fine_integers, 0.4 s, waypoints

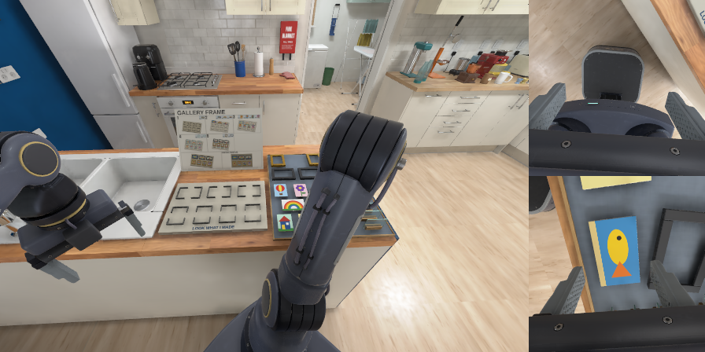R 82 -567 72, 0 0 -100, 65 -76 0, 72. L 377 -6 281, 0 0 -100, 0 -100 0, 110. Base. Head -50 42. Camera 25 -66 645, 48 -57 -67, -77 -64 0
8216,-56667,7221,-29481,-10812,-65,7200,37735,-623,28132,-31398,-2,25,11000,0,0,0,-8731,7359

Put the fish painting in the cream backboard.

8474,-56497,2955,-29345,-11280,-8,7200,37737,-600,28131,-31411,-2,11,11000,6,-5,1,-8717,7359
